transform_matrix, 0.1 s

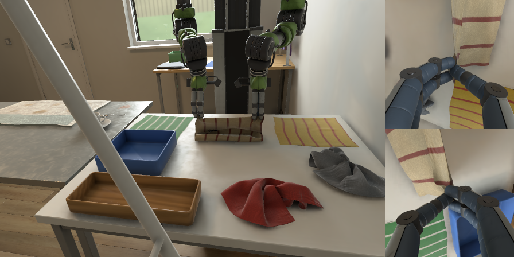R 398 -125 118, 35 0 -94, 94 -2 35, 0, tips 0 -5 145, 12 2 146, -12 4 146. L 391 89 109, 32 0 -95, -95 3 -32, 0, tips 0 8 144, 12 -1 145, -12 -2 145. Base. Camera 1228 40 451, -88 -21 -42, -19 98 -7
right matrix: 0.022 0.935 0.353 0.398 1.000 -0.025 0.003 -0.125 0.012 0.353 -0.936 0.118; gripper: 0.000; thumb: 0.000 -0.005 0.145; index: 0.012 0.002 0.146; middle: -0.012 0.004 0.146
left matrix: -0.027 -0.946 0.323 0.391 -1.000 0.030 0.002 0.089 -0.012 -0.322 -0.947 0.109; gripper: 0.000; thumb: 0.000 0.008 0.144; index: 0.012 -0.001 0.145; middle: -0.012 -0.002 0.145
base: 0.000 0.000 0.000

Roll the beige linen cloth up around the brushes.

right matrix: 0.022 0.930 0.367 0.380 1.000 -0.027 0.008 -0.126 0.017 0.366 -0.930 0.121; thumb: 0.000 0.019 0.130; index: 0.012 -0.017 0.136; middle: -0.012 -0.015 0.136
left matrix: -0.027 -0.940 0.340 0.374 -1.000 0.028 -0.002 0.089 -0.008 -0.340 -0.940 0.112; thumb: 0.000 -0.014 0.131; index: 0.012 0.016 0.136; middle: -0.012 0.014 0.136
